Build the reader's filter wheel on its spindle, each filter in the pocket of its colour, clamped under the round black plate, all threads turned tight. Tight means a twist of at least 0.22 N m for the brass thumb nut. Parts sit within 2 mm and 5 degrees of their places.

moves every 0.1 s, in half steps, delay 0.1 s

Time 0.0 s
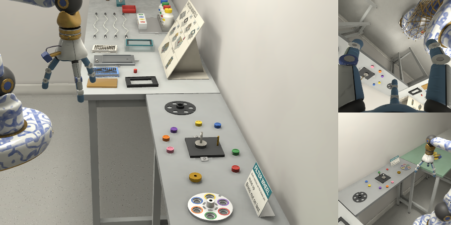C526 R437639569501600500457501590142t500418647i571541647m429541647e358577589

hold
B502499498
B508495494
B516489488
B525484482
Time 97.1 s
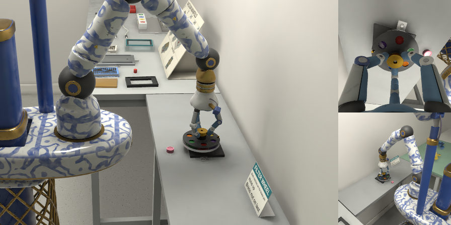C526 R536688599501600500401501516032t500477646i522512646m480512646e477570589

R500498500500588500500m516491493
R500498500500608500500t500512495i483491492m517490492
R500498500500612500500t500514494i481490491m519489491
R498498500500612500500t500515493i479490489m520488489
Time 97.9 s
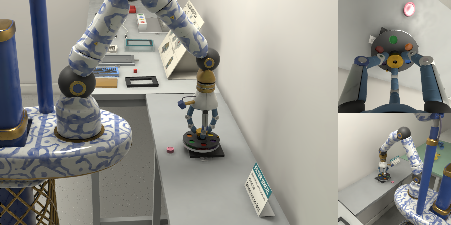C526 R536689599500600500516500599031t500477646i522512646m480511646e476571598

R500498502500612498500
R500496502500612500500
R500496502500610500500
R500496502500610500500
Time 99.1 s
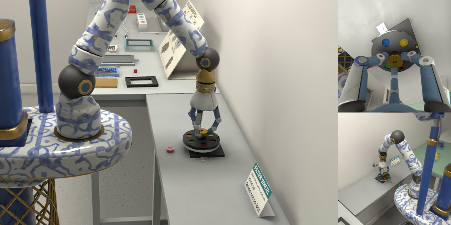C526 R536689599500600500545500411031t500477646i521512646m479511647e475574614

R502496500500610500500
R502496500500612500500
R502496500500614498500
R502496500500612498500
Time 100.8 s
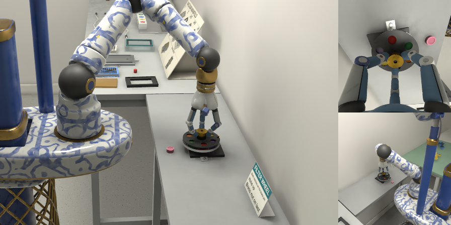C526 R536689599500600500415500552032t500477646i522512646m480513647e476591641

Rt500499500i501500500m500501500
R500494500t500499500i501500500m499501500
Rt500498500i501501500m499501500
Rt500498500i501501500m499500500
Rt500495500i504502500m495502500
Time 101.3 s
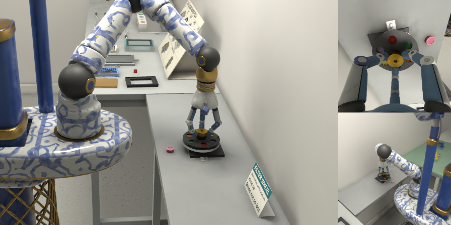C526 R536688599500600500415500552037t500475646i525514647m478514647e475590641

Rm496501499
Rt500496500i502501499
Ri500501500
R500500500500498500500m499500500
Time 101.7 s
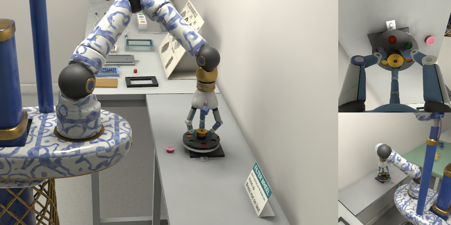C526 R536688599500600500415500552044t500470646i527515646m474515646e475590641

R500500500500484500500i499500500
R500502500500466500500
R498502498500434500500
R498500498500406500500
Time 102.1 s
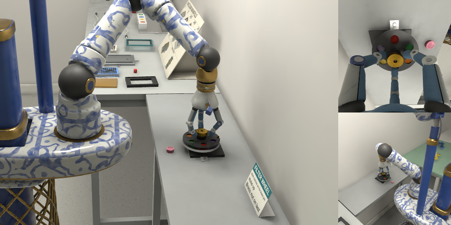C526 R536689600500600500404500528045t500470646i527515647m474515646e475588638

R500500500500392500500e498472466
R500500500500390500500
R500498500500390500500
R500498500500392500500
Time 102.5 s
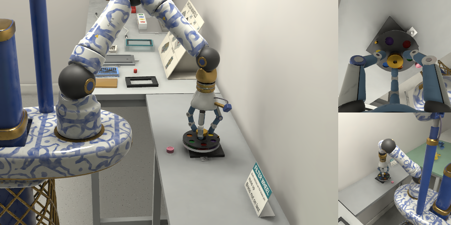C526 R536689599500600500414500449045t500470646i527515647m474515646e475581630

R500500500500392500500
R500500500500392500500
R500500498500392500500
R500500500500392500500
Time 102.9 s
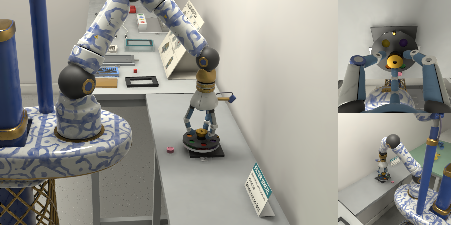C526 R536689599500600500479500402045t500470646i526515647m474515646e475576621

R500498500500392500500
R500498500500392502500e500490472
R498500500500392502500
R500500500500390500500
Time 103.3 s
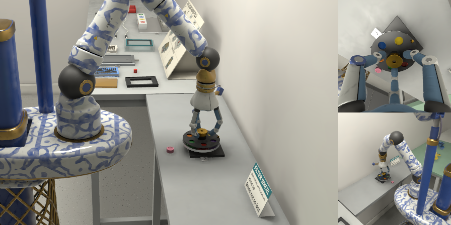C526 R536689600500600500557500418045t500470646i526515647m474515646e475574614

R500500498500392500500
R500500500500392502500
R500500500500392502500
R500500500500392500500
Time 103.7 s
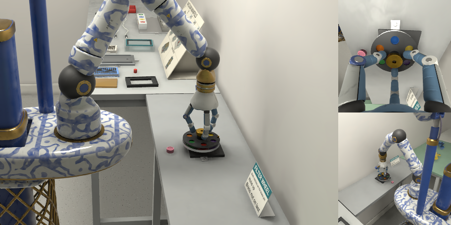C526 R536689599500600500599500485045t500470646i526515647m474515646e475572607

R500498500500390500500
R500498500500390500500
R500500500500392502500e504498481
R500500500500392502500
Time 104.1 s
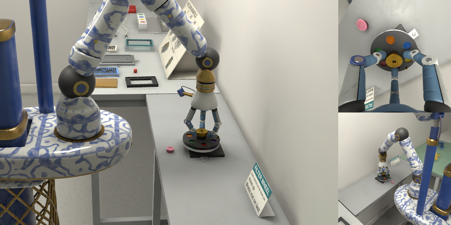C526 R536688599500600500579500562045t500470646i526515647m474515646e476571602

R500500500500390502500
R500500500500392500500
R500500500500392500500
R498500500500392500500
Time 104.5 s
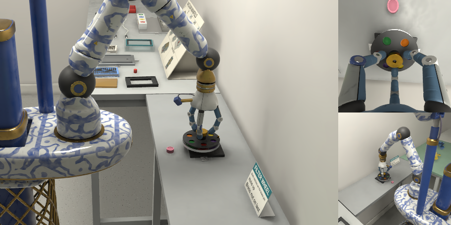C526 R536689599500600500509500600045t500470646i526515647m474515646e476571597

R500500500500390502500
R500500500500392502500
R500500500500392500500e502500484
R500500500502390500500
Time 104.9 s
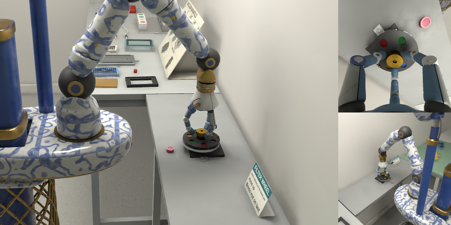C526 R536689599500600500433500574045t500470646i526515647m474515646e477571592

R498500500500392500500
R500500498500398500500
R500498500500436500500
R500500500500476500500
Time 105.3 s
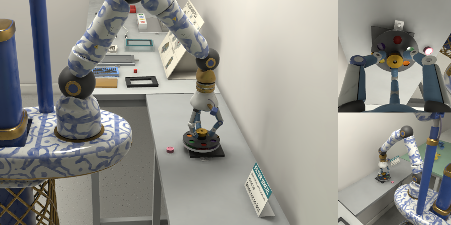C526 R536689599500600500401500516045t500470646i526515647m474515646e477571588

hold
Rt500502500i498499500m502499500
R500498500t500505500i496498500m504498500
Ri496498500
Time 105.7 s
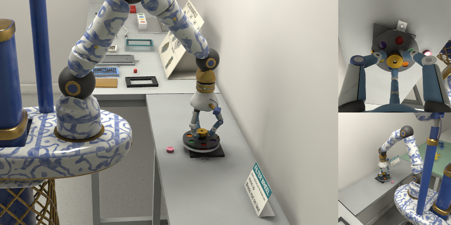C526 R536689599500600500401500514041t500472646i525514647m475515646e477571588

Rt500505500i496498500m504497500
Rt500505500i496497500m504497500
Rt500500501i500500499m501499500
Rt500508497i489494495m510494495
Rt500517492i478487488m521488488
R500500500500508500500t500518491i477487488m522488488
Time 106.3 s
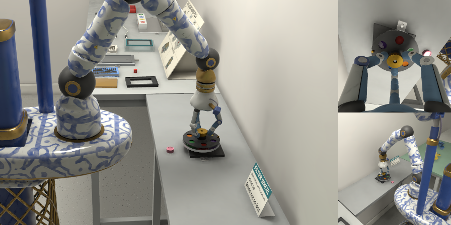C526 R536688599500600500401500514033t500476647i522513646m479512646e477571588

R500500500500544500500t500515493i479488490m520489490
R500498500500582500500
R500498500500600500500t500516492i477488488m520488489
R500498500500604500500t500518491i474487486m522487487
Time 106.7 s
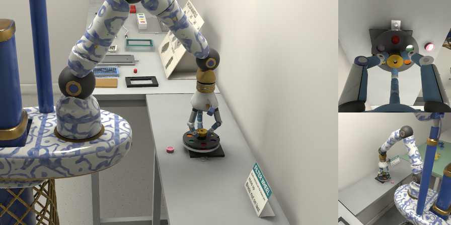C526 R536689599500600500415500553032t500477646i522512646m480512646e477571591

R498498500500604500500t500521490i472486484m525485485e495500527
R498498500500604500500t500522489i470485483m526485484
R500498500500604498500i471485483
R500498500500604498500m526484484
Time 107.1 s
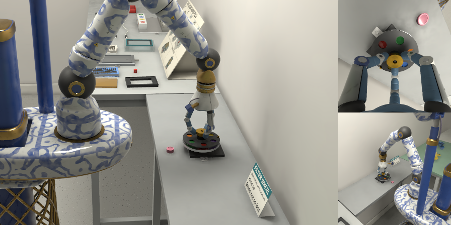C526 R536689599500600500477500597031t500477646i522511646m481512646e476571596

R500498502500604500500
R500498502500602500500
R500498502500604500500
R500498502500604500500i470487483m524483484
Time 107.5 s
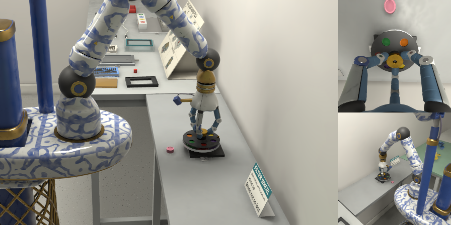C526 R536689599500600500552500585031t500477646i522511646m481512645e476571600

R500498502500604500500
R500496502500606498500e496502529
R500496502500606498500
R502498502500604498500
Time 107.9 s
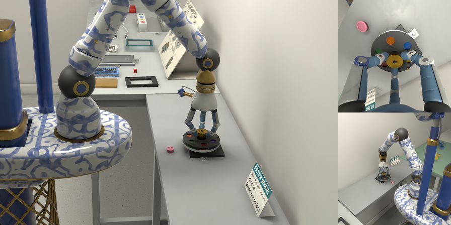C526 R536689599500600500597500523031t500477646i521511646m480512646e476572605

R502498500500602500500
R502496500500604500500i473487484m526484484
R502496500500606500500
R502496500500604498500
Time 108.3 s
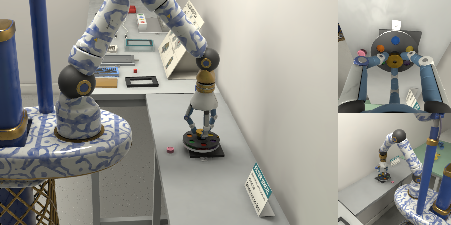C526 R536689599500600500586500448031t500477646i521512646m479511646e475573610

R502496500498604498500
R502496500500604500500e497512537
R502496500500604500500
R502496500500604498500
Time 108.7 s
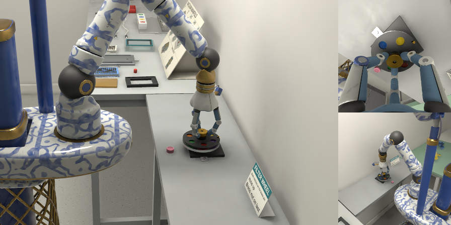C526 R536689599500600500525500403031t500477646i520512646m479512646e475575618

R502496500500604498500
R502496500500604500500i473486484m527484483
R502496500500604500500
R500496500500606500500
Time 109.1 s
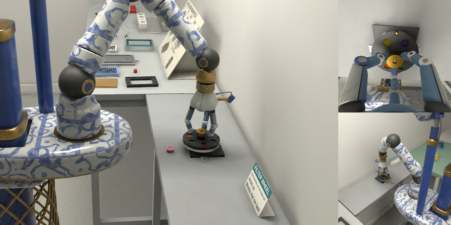C526 R536689599500600500450500414031t500477646i520512646m479512646e475579625

R500496500500604500500
R502496500500602500500e500526544
R502494500498594500500t500518492i475490487m522483486
R500494500498582500500t500516493i476492488m519482488
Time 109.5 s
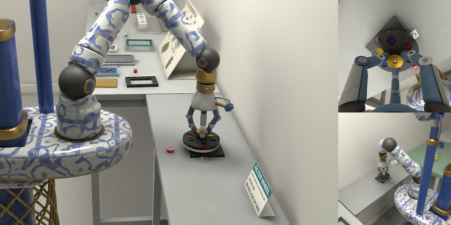C526 R536689600500600500404500473031t500478645i522510646m481515646e475584634

R500496498500566498500t500517492i473492486m520480486
R500496498500546498500t500519490i470491483m522478483
R500496500500524500500t500520489i468491482m523477482
Ri468492482m522476482
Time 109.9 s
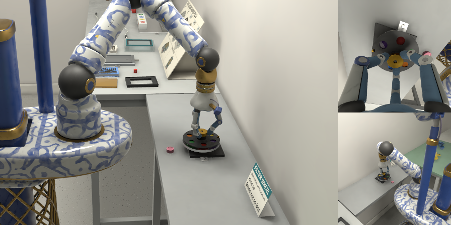C526 R536689599501600500401501515030t500478645i523509646m482516646e475587637

Rt500520490i467493482
R500496500500502500500
Rt500515493i475491487m520484488
Rt500505498i491498497m506493497
Rt500499500i501500500m499500500
Rt500499500i500501500
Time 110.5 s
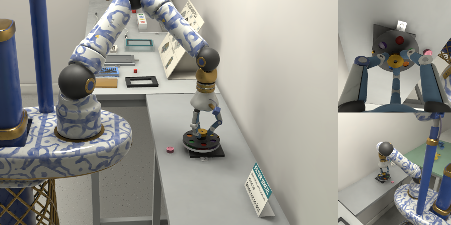C526 R536689600500600500401500516033t500477646i524509647m482517646e475587637

Rt500498500i501501500m498500500
Rt500498500i501501500m498500500
Rt500495500i503503500m496501500
Rt500495500i502504500m495500500
Rt500496501i501504500m495499500
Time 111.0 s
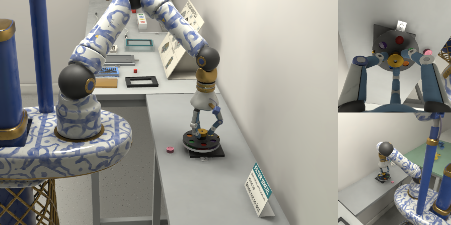C526 R536689599500600500401500517040t500473646i527511647m478517646e475587637

Rt500497501i500503500
R498498500
R498490500i500501500m499499500
R500478498i500501500
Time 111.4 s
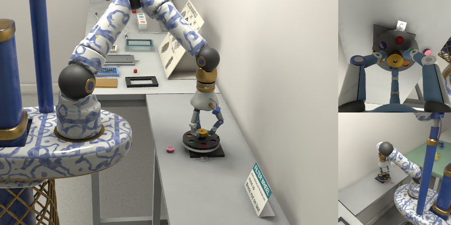C526 R536688600500600500401500517045t500469647i527515647m474516646e475586637

R500462498500498500500
R496452501500492500500
R492452499500484500500
R486456498500476502500
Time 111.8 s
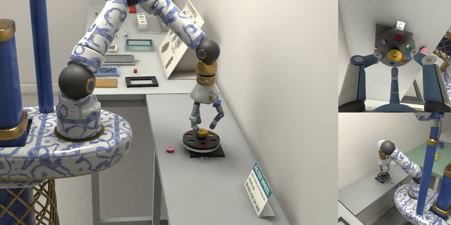C526 R536680599501600500401501513045t500469647i527515647m473515646e470582635

R479456497500468502500
R473454495500464500500
R467452496500462500500
R463452497500462502500
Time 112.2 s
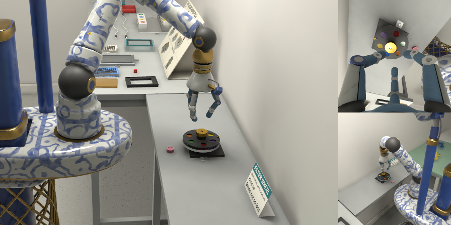C526 R531670599501600500401501489045t500469647i527515647m473515646e460574629

R463458497500462502500
R465462496500464502500
R469468496500464502500
R473476497500466500500
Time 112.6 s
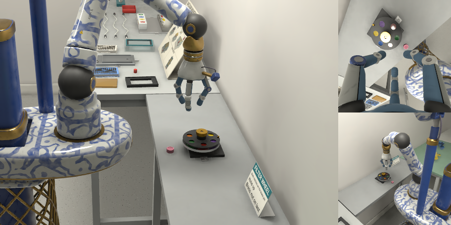C526 R523661598500600500408501461045t500469647i527515647m473515646e450567620

R479484497500470500500
R486492498498476502500
R492496499498484502500
R496500501500492500500
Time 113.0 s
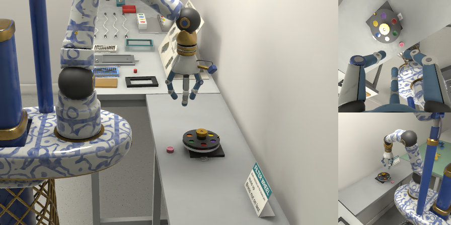C526 R519658597500600500418500443045t500469647i527515647m473515646e445565616

R496500501
hold
hold
hold
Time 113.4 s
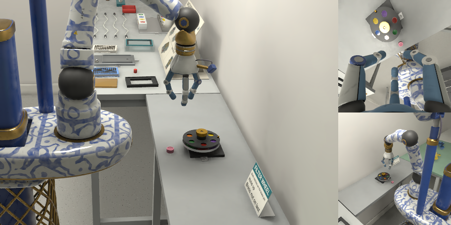C526 R518658597500600500419500441045t500469647i527515647m473515646e445565616

hold
hold
hold
hold
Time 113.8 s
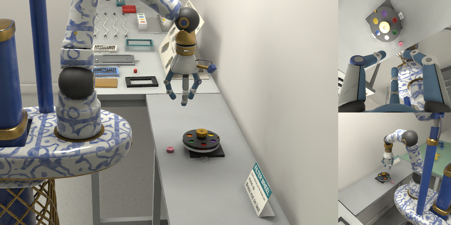C526 R519658597500600500419500442045t500469647i527515647m473515646e445565616

hold
hold
hold
hold
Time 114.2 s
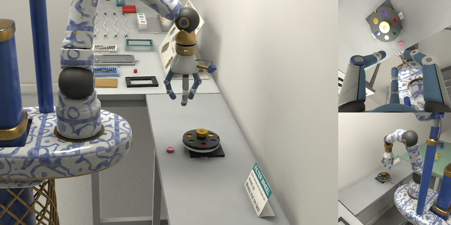C526 R519658597500600500419500442045t500469647i527515647m473515646e445565616

done
